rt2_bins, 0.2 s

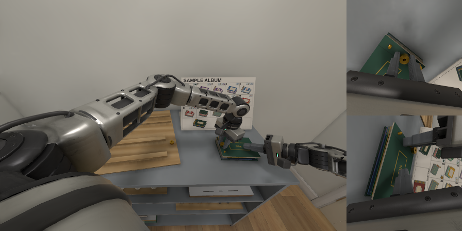R 573 -4 63, 10 86 -50, 6 50 87, 0. L 535 87 46, 0 0 -100, 44 90 0, 21. Base. Camera 108 53 485, 63 49 -60, 62 -79 0

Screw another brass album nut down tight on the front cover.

0 128 128 128 128 128 128 255 128 128 128 129 129 44 215 128 128 128
